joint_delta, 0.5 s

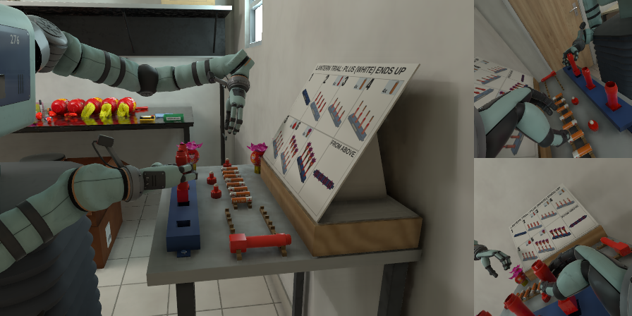R joints -2 8 -40 122 -9 -30 109, 388 49 894, 34 93 -13, 94 -34 -2, 17, tips 13 25 104, 18 54 105, 4 55 104. L joints 57 53 -29 71 142 -117 -16, 521 271 933, -24 -3 -97, -12 99 0, 39, tips 13 -14 104, 18 -66 105, 3 -66 105. Torso joints 230. Base. Camera 405 -629 1107, 14 95 -28, 99 -15 0

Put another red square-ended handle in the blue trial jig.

R487494505481479540496485t500506499i500495499m500499500 L500500500500500500500501t499501500i500500500m500500500 B500500500
